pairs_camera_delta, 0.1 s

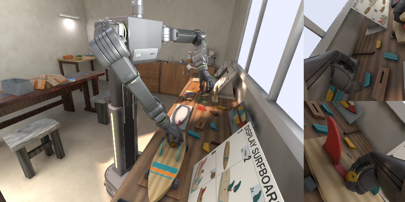R 102 196 698, -1 92 39, 99 5 -9, 20, tips 13 21 104, 20 54 105, 5 54 105, -9 36 47, -18 35 42. L 319 -66 913, -3 92 39, -41 -36 84, 30, tips 12 -17 104, 17 -60 105, 3 -61 105, -11 -61 102, -23 -63 92. Base. Camera 517, 2 -92 -39

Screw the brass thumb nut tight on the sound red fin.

R: position x=-1 y=-1 z=+0 rotation rx=-0.6 ry=+21.4 rz=+9.6 grip=-15 thumb thumb_x=+2 thumb_y=+18 thumb_z=-5 index index_x=-1 index_y=-7 index_z=-2 middle middle_x=+0 middle_y=-6 middle_z=-3 ring ring_x=+0 ring_y=+0 ring_z=+0 little little_x=+0 little_y=+0 little_z=+0 | L: position x=+0 y=+0 z=+0 thumb thumb_x=-1 thumb_y=+0 thumb_z=+0 ring ring_x=+0 ring_y=+0 ring_z=+0 little little_x=+0 little_y=+0 little_z=+0 | base forward=+0 left=+0 turn_left=+0.0
